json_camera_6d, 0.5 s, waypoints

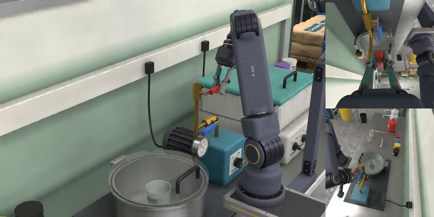R 180 -63 1492, -31 95 -3, 79 24 -57, 14. Camera 1716, -1 -92 -39
{"arm": {"position": [0.180, -0.063, 1.492], "rotation": [0.530, 0.199, 0.824, 0.788, 0.245, -0.565], "gripper": 0.014}}

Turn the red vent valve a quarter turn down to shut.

{"arm": {"position": [0.181, -0.059, 1.494], "rotation": [0.540, 0.185, 0.821, 0.786, 0.239, -0.570], "gripper": 0.032}}
